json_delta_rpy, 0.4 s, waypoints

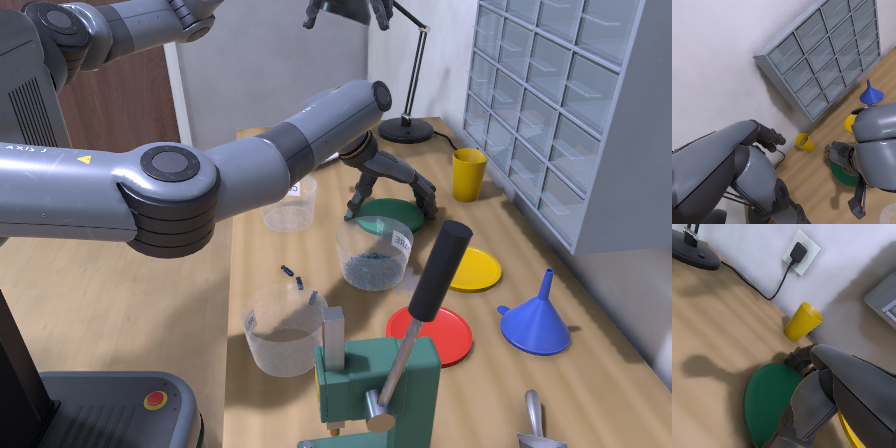R 616 189 11, 1 0 -100, 97 26 1, 96, tips 17 -23 117, 30 113 119, 6 115 119, -19 113 118. L 543 273 314, 0 0 -100, -100 0 0, 96, tips 17 13 122, 29 -106 123, 6 -107 125, -18 -107 121. Camera 539 -606 491, -2 84 -54, 100 1 -1

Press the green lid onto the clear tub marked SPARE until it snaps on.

{"right": {"position": {"x": 0.4, "y": 0.0, "z": -13.6}, "rotation": {"roll": -0.3, "pitch": 0.4, "yaw": 0.0}, "thumb": {"thumb_x": 0.0, "thumb_y": 4.4, "thumb_z": 1.4}, "index": {"index_x": -0.2, "index_y": 0.7, "index_z": -0.1}, "middle": {"middle_x": 0.0, "middle_y": 0.6, "middle_z": 0.6}, "ring": {"ring_x": -0.1, "ring_y": 0.1, "ring_z": 0.4}}, "left": {"position": {"x": -0.1, "y": 0.0, "z": 0.0}}}
